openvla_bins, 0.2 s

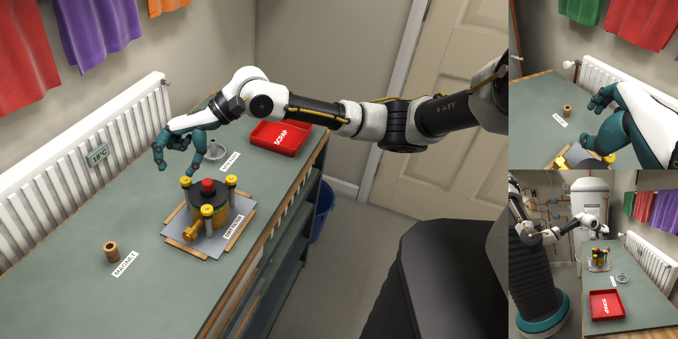R -160 -5 791, -28 92 29, -96 -26 -10, 40, tips 15 19 124, 24 74 125, 6 75 125, -10 40 66, -21 39 59. Base. Camera 756, 2 -74 -67

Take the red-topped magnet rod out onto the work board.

138 122 136 152 126 111 108 128 128 128 128 128 128 128 128 128 128 128 128 128 128 128 128 128 128
